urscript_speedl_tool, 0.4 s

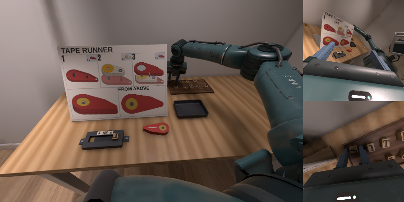R 132 361 599, 2 96 28, 99 1 -10, 33. L -421 65 43, 73 11 68, 65 -44 -62, 110. Base. Head -19 42. Camera 394, 0 67 75, 100 0 0

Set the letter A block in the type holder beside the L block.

speedl(in_tool([-0.001, 0.000, 0.003, 0.00, 0.00, 0.00]), a=5) # right
rq_move(216) # right
speedl(in_tool([0.000, 0.000, 0.000, 0.00, 0.00, 0.00]), a=5) # left
rq_move(0) # left
set_base([0.000, 0.000, 0.000])
set_head([0.00, 0.00])
